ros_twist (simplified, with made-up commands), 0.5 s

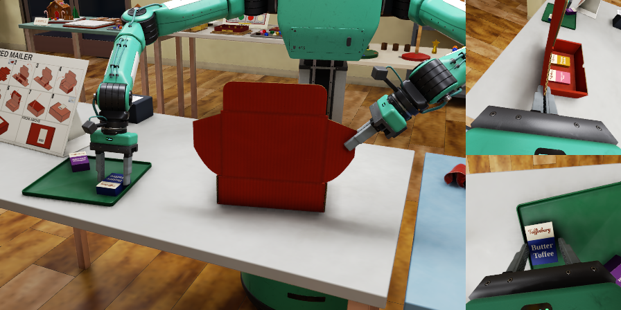R 699 -517 29, 21 -1 -98, -9 -100 -1, 62. L 727 63 181, 0 -71 -70, -100 -2 2, 3. Base. Camera 1733 -21 567, -91 -16 -39, -18 98 0

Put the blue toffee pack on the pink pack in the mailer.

right_twist: {linear: {x: 0.001, y: 0.001, z: 0.001}, angular: {x: 0.00, y: 0.00, z: 0.00}}
right_gripper: {position: 0.053}
left_twist: {linear: {x: 0.000, y: 0.000, z: 0.000}, angular: {x: 0.00, y: 0.00, z: 0.00}}
left_gripper: {position: 0.005}
cmd_vel: {linear: {x: 0.000, y: 0.000}, angular: {z: 0.000}}
